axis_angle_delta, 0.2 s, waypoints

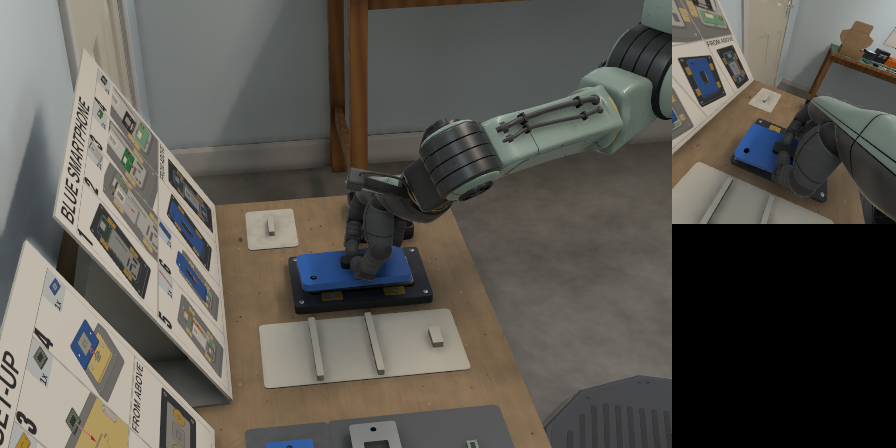R 529 306 43, 32 11 -94, 32 -95 -1, 4, tips 22 39 128, 25 70 131, 8 54 76, -13 52 68. Base. Camera 336 1304 756, 18 -82 -54, -98 -20 -2

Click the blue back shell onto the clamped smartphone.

position: -0.2 -2.3 -1.2; rotation: -0.77 -0.47 -0.43 0.4; gripper: 0.0; thumb: 0.1 0.5 -0.2; index: 0.0 -0.7 -0.4; middle: 0.0 0.0 0.0; ring: 0.0 0.0 -0.1
base: 0.0 0.0 0.0
